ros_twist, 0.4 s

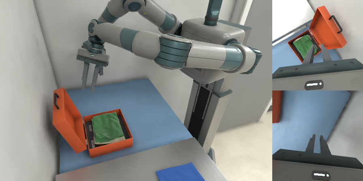R 539 -384 167, 0 0 -100, 4 -100 0, 21. L 710 -56 292, 35 15 -93, 79 -58 20, 29. Base. Camera 868 632 749, -42 -71 -57, -86 50 2

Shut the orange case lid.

right_twist: {linear: {x: 0.000, y: 0.000, z: 0.000}, angular: {x: 0.00, y: 0.00, z: 0.00}}
right_gripper: {position: 0.021}
left_twist: {linear: {x: 0.043, y: 0.014, z: 0.048}, angular: {x: -0.09, y: -0.25, z: 0.57}}
left_gripper: {position: 0.029}
cmd_vel: {linear: {x: 0.000, y: 0.000}, angular: {z: 0.000}}
